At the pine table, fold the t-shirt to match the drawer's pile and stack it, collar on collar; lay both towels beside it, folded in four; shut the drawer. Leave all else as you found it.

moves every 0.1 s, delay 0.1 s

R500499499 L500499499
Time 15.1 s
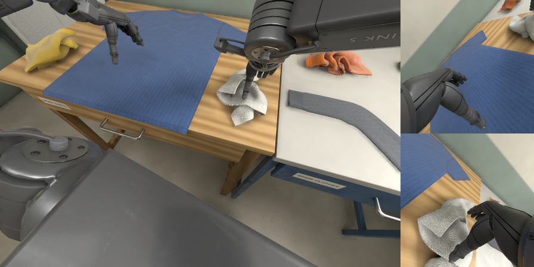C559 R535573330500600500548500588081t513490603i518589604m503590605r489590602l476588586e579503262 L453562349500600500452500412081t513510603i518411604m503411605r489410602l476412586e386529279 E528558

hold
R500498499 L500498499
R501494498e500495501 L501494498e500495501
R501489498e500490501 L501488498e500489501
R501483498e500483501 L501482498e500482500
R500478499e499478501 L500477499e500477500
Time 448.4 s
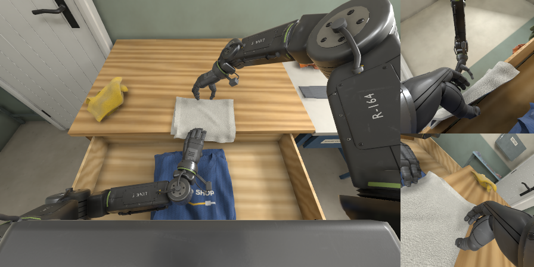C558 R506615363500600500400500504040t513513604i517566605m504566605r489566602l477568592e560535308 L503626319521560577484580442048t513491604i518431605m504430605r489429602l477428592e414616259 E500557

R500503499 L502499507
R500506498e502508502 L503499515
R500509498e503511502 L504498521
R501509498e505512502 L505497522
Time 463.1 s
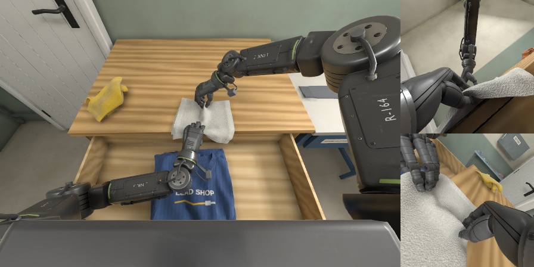C558 R505620357500600500400500504005t513528606i518545606m504546605r489539602l477540592e569541308 L503618327523552582486585450002t512471605i517455606m502457607r489461603l477460592e415614264 E500557

R500494501 L500485497
R500495500 L500489498
hold
hold
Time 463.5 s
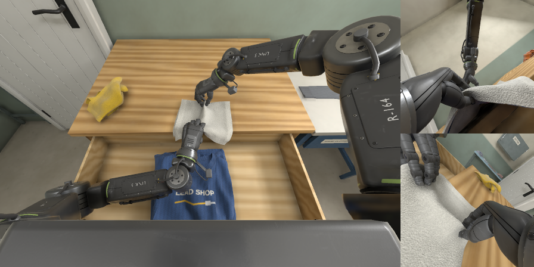C558 R505619358500600500400500504004t513528605i518545606m504546605r489539602l477540592e569541308 L503614326523552582486585450002t512471605i517455606m502457607r489461603l477460592e414614264 E500557

hold
hold
R500490501 L500492501501499499500
R500480503 L500484503e501497508
R499473505 L500478504
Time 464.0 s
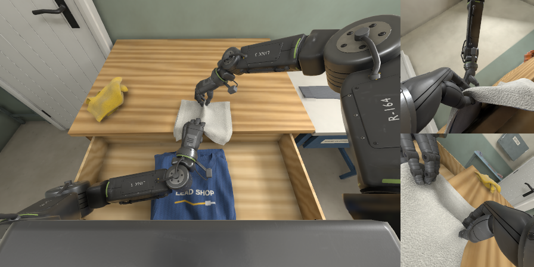C558 R505618358500600500400500504004t513529605i518545606m504546605r489539602l477540592e569540308 L503613326523552583486586450002t512471605i517455606m502457607r489461603l477460592e415614264 E500557

R499471505 L500475505501499500500
R499471506 L500476505501499500500
R499472506 L500475506502499500500e505500505
R500473506 L500477506502499500500e507503501
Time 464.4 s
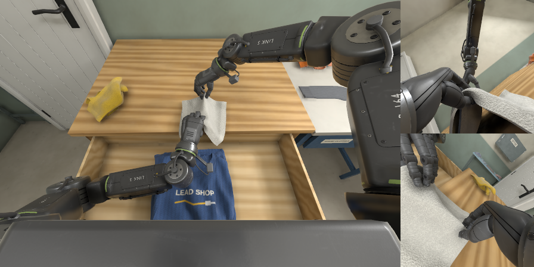C558 R505609360500600500400500504004t513529605i518545606m504546605r489539602l477540592e569536307 L502605328522551583487586451002t512471605i517455606m502457607r489461603l477460592e415612267 E500557

R500474506 L500477506502498500500e508503501
R499475506 L500478506
R499476507 L501478507502498499500
R499478508 L500479508
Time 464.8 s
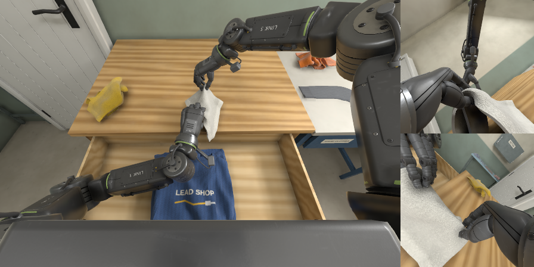C558 R505601362500600500400500504004t513529605i518545606m504546605r489539602l477540592e568532307 L502598331521549584488587452002t512471605i517455606m502457607r489461603l477460592e417613268 E500557

R499478508 L500479507502499499500
R499478507 L500479507502499500500e508500507
R499479507 L500479507502498500500e511504503
R500485504 L500485504e510505500
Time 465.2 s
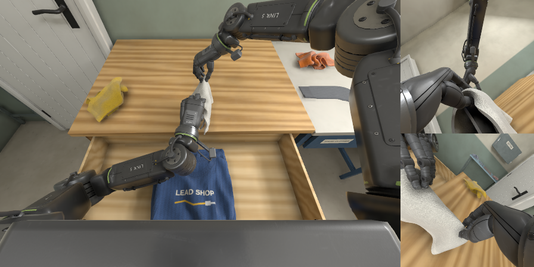C558 R504593365500600500400500504004t513529605i518545606m504546605r489539602l477540592e566530306 L502591333520548586490588454002t512471605i517455606m502457607r489461603l477460592e420613271 E500557

L500492502
R500496500
hold
L500499499
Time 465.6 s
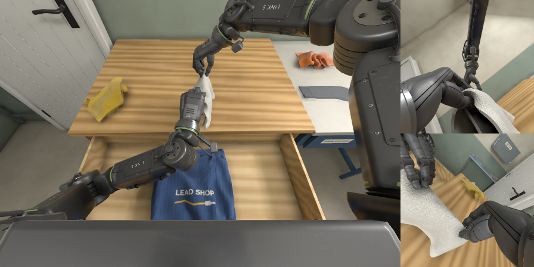C558 R504590367500600500400500504004t513529605i518545606m504546605r489539602l477540592e565529306 L502588335518547586490588454002t512471605i517455606m502457607r489461603l477460592e422614271 E500557

hold
hold
hold
hold
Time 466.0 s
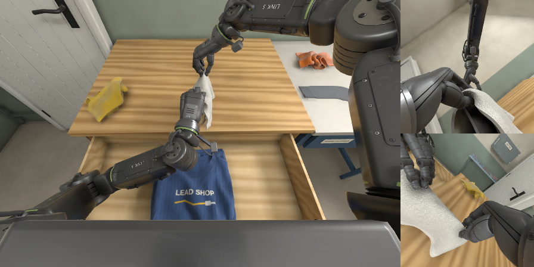C558 R504590367500600500400500504004t513529605i518545606m504546605r489539602l477540592e564529306 L502587335518547586490588454002t512471605i517455606m502457607r489461603l477460592e422614271 E500557

hold
hold
hold
hold
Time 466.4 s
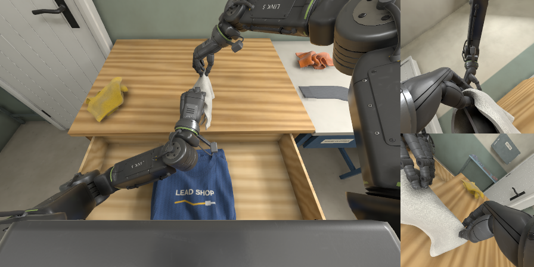C558 R504590367500600500400500504004t513529605i518545606m504546605r489539602l477540592e564529306 L502587335518547586490588454002t512471605i517455606m502457607r489461603l477460592e422614271 E500557

hold
hold
hold
hold
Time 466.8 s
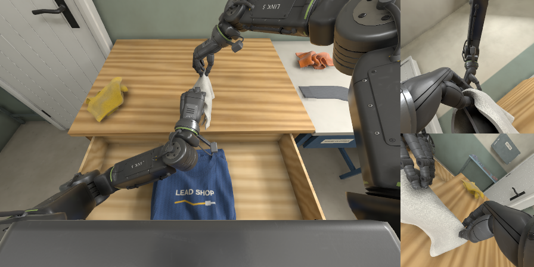C558 R504590367500600500400500504004t513529605i518545606m504546605r489539602l477540592e564529306 L502587335518547586490588454002t512471605i517455606m502457607r489461603l477460592e422614271 E500557

hold
hold
hold
hold
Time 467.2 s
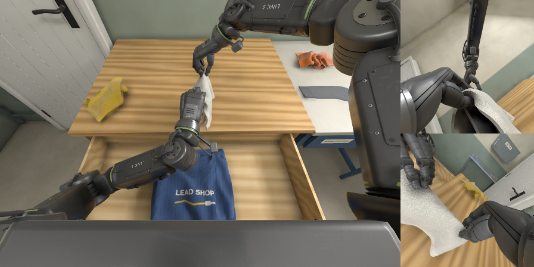C558 R504590367500600500400500504004t513529605i518545606m504546605r489539602l477540592e564529306 L502587335518547586490588454002t512471605i517455606m502457607r489461603l477460592e422614271 E500557

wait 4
R502500499500500506500 L502500499501503505500
R505501499501500513500 L503501499502505511500
R507502498501500517500 L504501499504507515500
R508502499501500519500 L504501499504507517500
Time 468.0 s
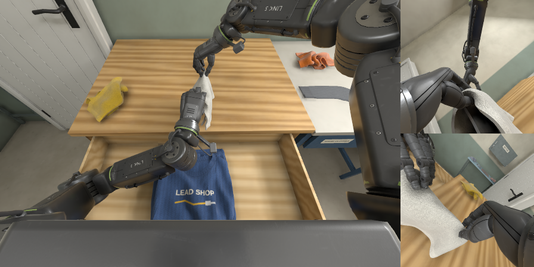C558 R504590367495600500400495504004t513529605i518545606m504546605r489539602l477540592e567531306 L503588335518547586485588455002t512471605i517455606m502457607r489461603l477460592e421613272 E500557

R507503498500500519500t501516495 L504501499504507518500
R507503499500500520500 L504501499504507518500
R506503499500500520500 L504501499504507517500
R507503499501500520500 L504501499504507517500e487482513
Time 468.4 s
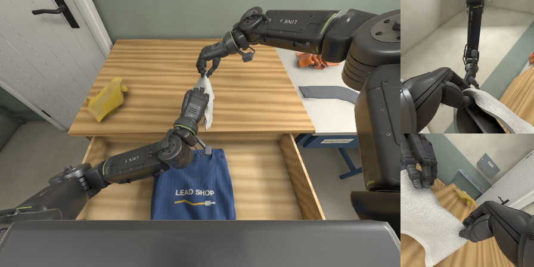C558 R506591366474596501404474504004t513530605i518546607m504547606r489539602l477540592e576538306 L504588335516546587464585461002t512471605i517455606m502457607r489461603l477460592e417609275 E500557

R507503499501500519500 L504501498504508517500
R507503499501500519500 L503501498504508518500
R506503499501500519500 L503501499504508518500
R506503498501500519500 L503501499504507517500
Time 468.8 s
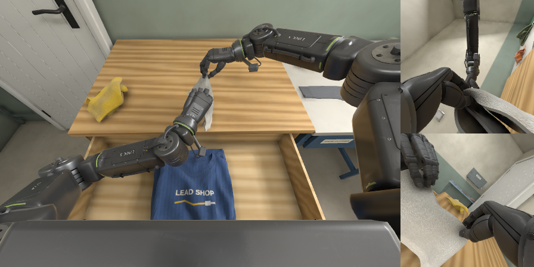C558 R507592367453588502412453503004t513530605i518546607m504547606r489539602l477540592e583548304 L505589335514545588445578469002t513471605i517455606m502457607r489461603l477460592e413603279 E500557

L502501499503505512500
R503501499500500508500
hold
hold
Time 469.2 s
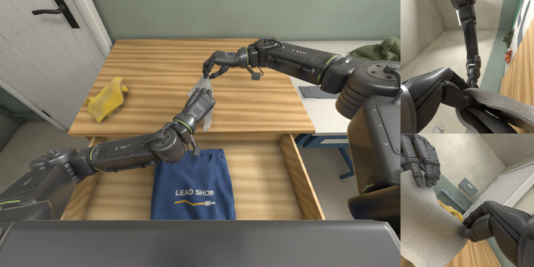C558 R508592366439579503421439503004t512531605i518546607m504547606r489539602l477540592e586555303 L506589335513544589432569476002t513471605i517455606m502457607r489461603l477460592e410599281 E500557

hold
hold
hold
hold
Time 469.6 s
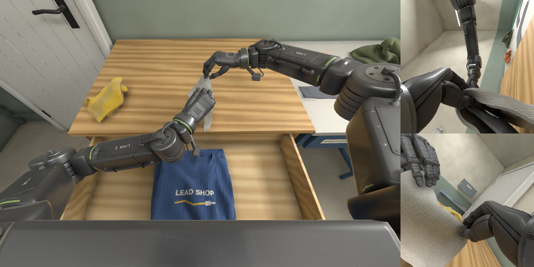C558 R509593367438579502421438503003t512531605i518546607m504547606r489539602l477540592e586556303 L506589335513544589432569476002t513471605i517455606m502457607r489461603l477460592e410599282 E500557

hold
hold
hold
hold
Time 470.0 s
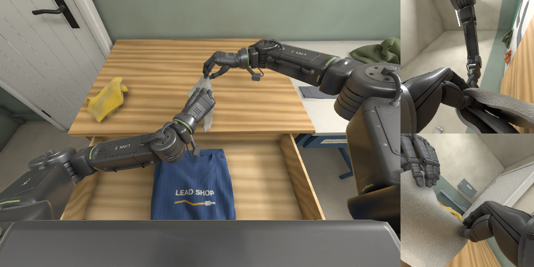C558 R508593367438579502421438503003t512531605i518546607m504547606r489539602l477540592e586556303 L506589335513544589432569476002t513471605i517455606m502457607r489461603l477460592e410599281 E500557

hold
hold
hold
hold
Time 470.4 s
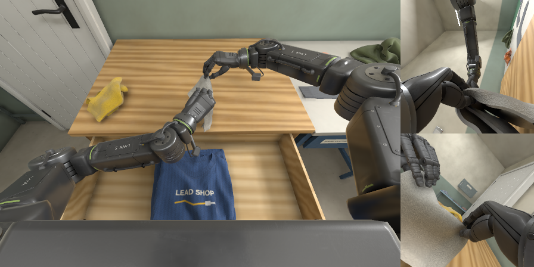C558 R508592367438579502421438503003t512531605i518546607m504547606r489539602l477540592e586556303 L506589335513544589432569476002t513471605i517455606m502457607r489461603l477460592e410599281 E500557

hold
hold
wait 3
R511503498500500502500 L511503499
R522507498500500504500 L522506499
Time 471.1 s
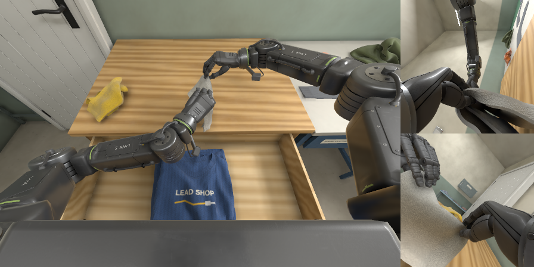C558 R509593367438579502421438503003t512531605i518546607m504547606r489539602l477540592e586556303 L506589335513544589432569476002t513471605i517455606m502457607r489461603l477460592e410599282 E500557

R531510499501500505500 L531509499e530511510
R534511499500500506500 L534511499
R534514499500500506500 L534513499
R534518498500500505500 L534517498
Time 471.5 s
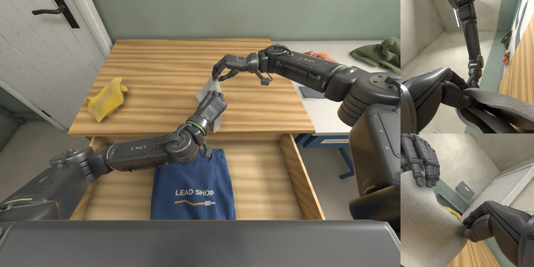C558 R518596367434575503425434503003t512531605i518546607m504547606r489539602l477540592e589559301 L516593335513544589432569476002t513471605i517455606m502457607r489461603l477460592e418602284 E500557

R534519498500500505500 L533519498
R532519498501500504500 L532519498e531511501
R523514499500500503500 L523514498
hold
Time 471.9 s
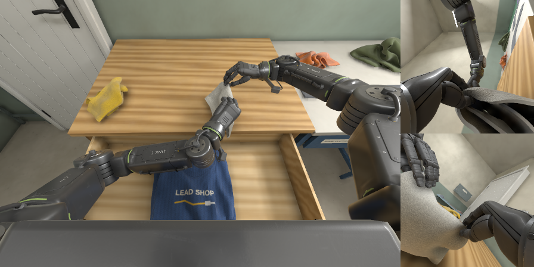C558 R529602366430571503429430503003t512531605i518546607m504547606r489539602l477540592e591565299 L527599335513544589432569476002t513471605i517455606m502457607r489461603l477460592e429607284 E500557

R503502499
hold
L499499499
hold
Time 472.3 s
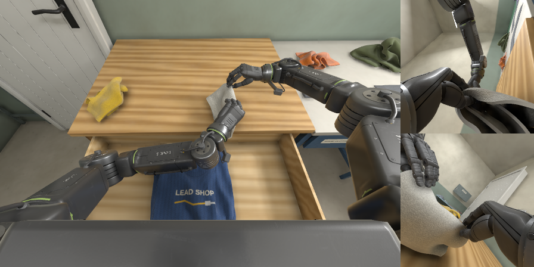C558 R531603367429571503429429503003t512531605i518546607m504547606r489539602l477540592e591566298 L529600335513544589432569476002t513471605i517455606m502457607r489461603l477460592e432607284 E500557

hold
hold
L498499499
R498499498
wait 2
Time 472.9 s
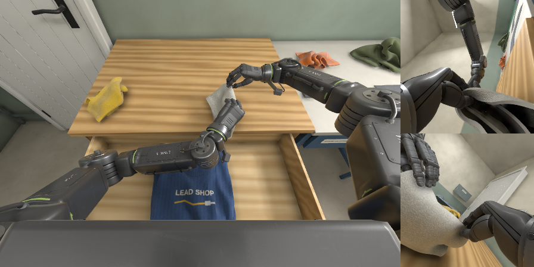C558 R531603366429571503429429503003t512531605i518546607m504547606r489539602l477540592e591566298 L528600335513544589432569476002t513471605i517455606m502457607r489461603l477460592e432607284 E500557

R499499499
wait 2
R499490503500501498500 L500496504
R500481507500503495500 L500492509
R500473511500504493500 L501489513
R500472512500505492500 L501489513
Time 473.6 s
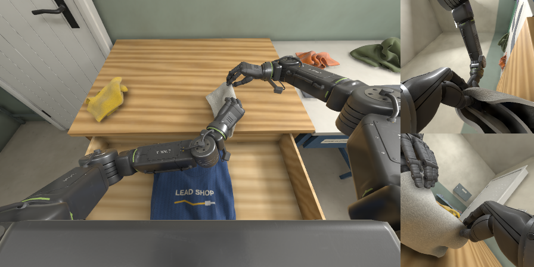C558 R531601368431572503428431504003t512531605i518546607m504547606r489539602l477540592e591565299 L529599336513544589432569476002t513471605i517455606m502457607r489461603l477460592e432607285 E500557

R500478511500504494500 L501493512
R500485509500504495500 L500499511
R500490508500504496500 L500504511
R500493508500503496500 L501506511
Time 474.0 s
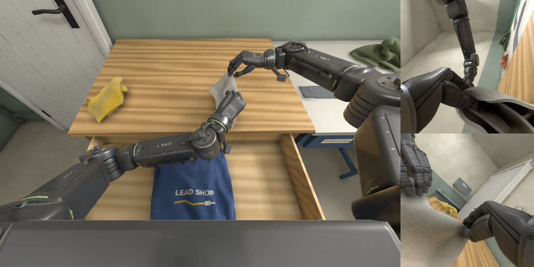C558 R531594372437577506423436507003t512531605i518546607m504547606r489539602l477540592e591559300 L529597340513544589432569476002t513471605i517455606m502457607r489461603l477460592e433605287 E500557

R499493507500503496500 L501507511
R499494507500503496500 L501506510
R499495505 L500504506
hold
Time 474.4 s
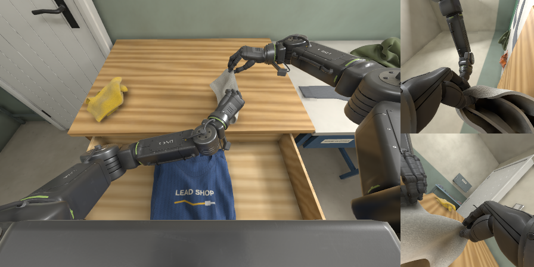C558 R532592375440580508421440510004t512530605i518546606m504547606r489539602l477540592e590556300 L530599344513544589432569476002t513471605i517455606m502457607r489461603l477460592e434605287 E500557

hold
hold
L499500499
hold
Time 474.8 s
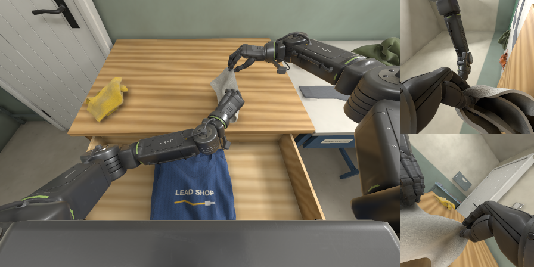C558 R532591376441581509420441511004t512530605i518546606m504547606r489539602l477540592e590556301 L530600345513544589432569476002t513471605i517455606m502457607r489461603l477460592e434605287 E500557

hold
hold
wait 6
R500500498500501503500 L501500499
R502501498501502507500 L503502499
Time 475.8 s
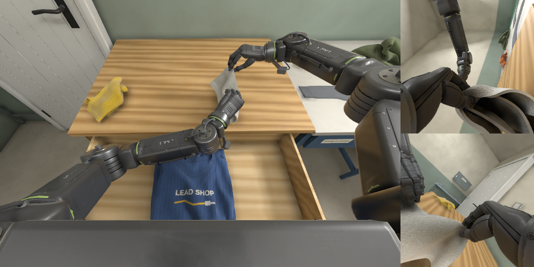C558 R532591376441580509420441511004t512530605i518546606m504547606r489539602l477540592e590556301 L530600345513544589432569476002t513471605i517455606m502457607r489461603l477460592e434605287 E500557

R503501498502502510500 L505503499
R503502498502502512500 L506503499e506499502
R503501498502502512500 L506503499
R503502498502503512500 L506503499
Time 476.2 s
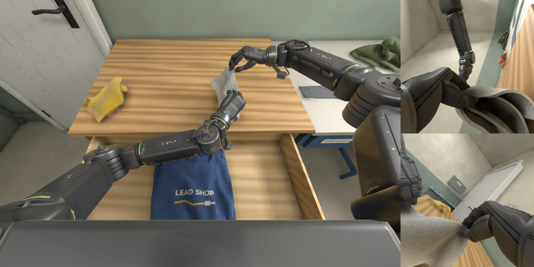C558 R532592376433573512428432512003t512531605i518546606m504547606r489539602l477540592e591559300 L532601345513544589432569476002t513471605i517455606m502457607r489461603l477460592e435605287 E500557

R503502498502503512500 L506504498
R502502498503503512500 L506504498
R502502498503502512500 L505504498
R502502498502502512500 L505503498
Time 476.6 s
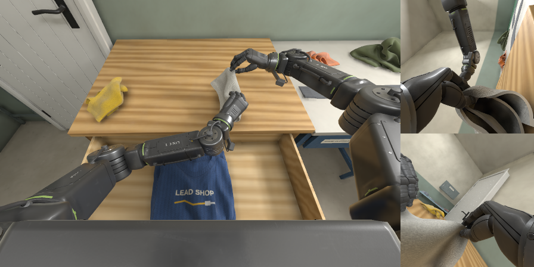C558 R533593376424563516438423512003t512531605i518546606m504547606r489539602l477540592e592565298 L534603345513544589432569476002t513471605i517455606m502457607r489461603l477460592e437606287 E500557

R502502498502502512500 L505503498
R502502498502503512500 L505503498
L504502499
R500500499501501505500
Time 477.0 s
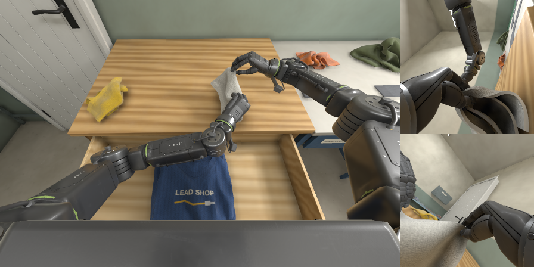C558 R534593375417552519449415512003t512531605i518546606m504548606r489539602l477540592e592570297 L536604345513544589432569476002t513471605i517455606m502457607r489461603l477460592e439606287 E500557

hold
R499499499
hold
hold
hold
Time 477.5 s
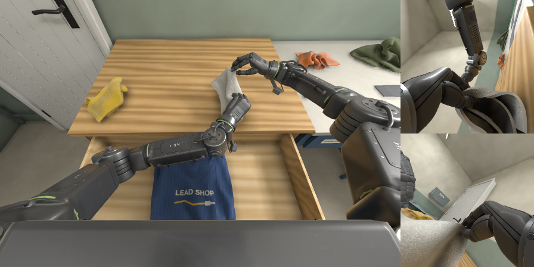C558 R534593376416550520452413511003t512531605i518546606m504548606r489539602l477540592e592572297 L536604345513544589432569476002t513471605i517455606m502457607r489461603l477460592e440607287 E500557

hold
R500502499500500498500 L500501498
R501505499499500496500 L501502498
R502508499499500495500 L502503499
R502509499499500494500 L502503499
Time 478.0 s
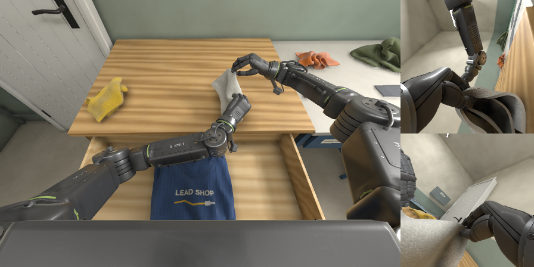C558 R535594376416551520450414511003t512531605i518546606m504548606r489539602l477540592e592571297 L536604345513544589432569476002t513471605i517455606m502457607r489461603l477460592e440607287 E500557

R502510498499500494500 L502503499
R502510498499500494500 L502503499
R502509499499500494500 L502503499
R502509499499500494500 L501503499
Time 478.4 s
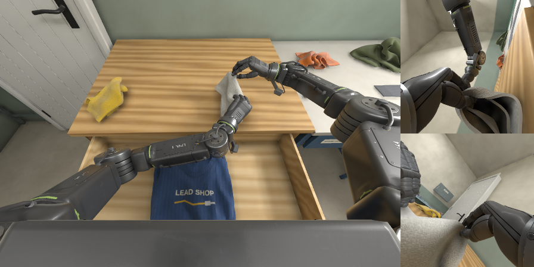C558 R536598376420557519444418513003t512531605i518546606m504547606r489539602l477540592e592571297 L538606345513544589432569476002t513471605i517455606m502457607r489461603l477460592e441607286 E500557

L501502499
R501503499499500497500 L500501499
hold
hold
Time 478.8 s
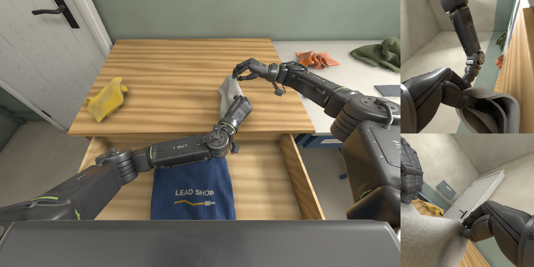C558 R537601376423561518440421514003t512531605i518546606m504547606r489539602l477540592e591571297 L538607345513544589432569476002t513471605i517455606m502457607r489461603l477460592e442608286 E500557

R499499498
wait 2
B500496500
B500484500
B500471500
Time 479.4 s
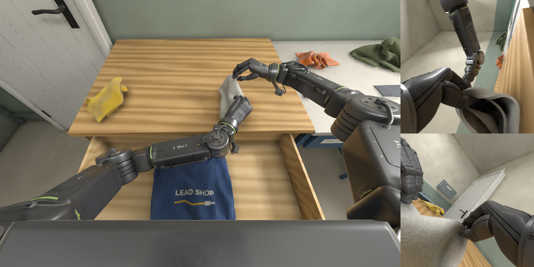C558 R537601376423562518440421514003t512531605i518546606m504547606r489539602l477540592e592570297 L538607345513544589432569476002t513471605i517455606m502457607r489461603l477460592e442608286 E500557

B500463499
B500464499
B500475500
B500490500
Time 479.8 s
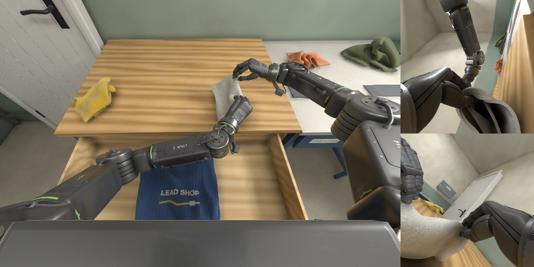C558 R537601376423561518440421514003t512531605i518546606m504547606r489539602l477540592e590570297 L538607345513544589431569476002t513471605i517455606m502457607r489461603l477460592e441608286 E500557

hold
hold
hold
hold
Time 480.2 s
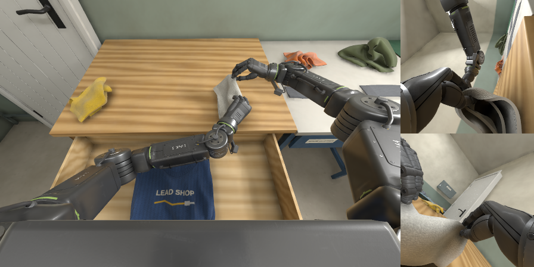C558 R536601376424562518440422514003t512531605i518546606m504547606r489539602l477540592e592570297 L538607345513544589432569476002t513471605i517455606m502457607r489461603l477460592e442608286 E500557

hold
hold
hold
hold
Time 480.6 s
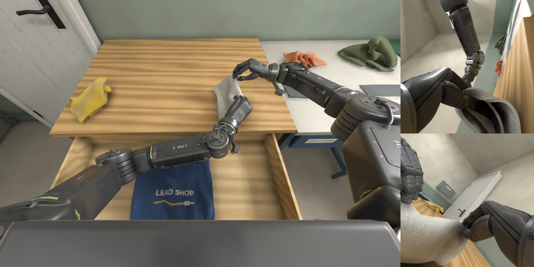C558 R537601376423562518440421514003t512531605i518546606m504547606r489539602l477540592e591570297 L538607345513544589432569476002t513471605i517455606m502457607r489461603l477460592e442608286 E500557

hold
hold
R502505498500500498500 L502503498
R506510497499500495500 L504506498
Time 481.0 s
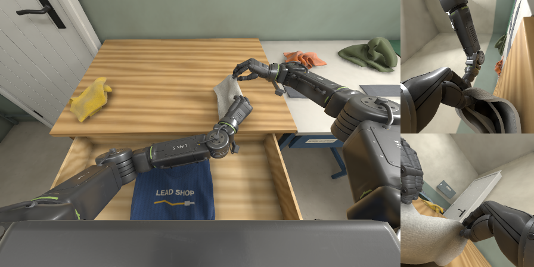C558 R537601376423562518440421514003t512531605i518546606m504547606r489539602l477540592e591570297 L538607345513544589432569476002t513471605i517455606m502457607r489461603l477460592e442608286 E500557

R508515497499500494500 L506509497
R510516497498500493500 L507510497
R510517497498500493500 L507510497
R509516497498500493500 L506510497
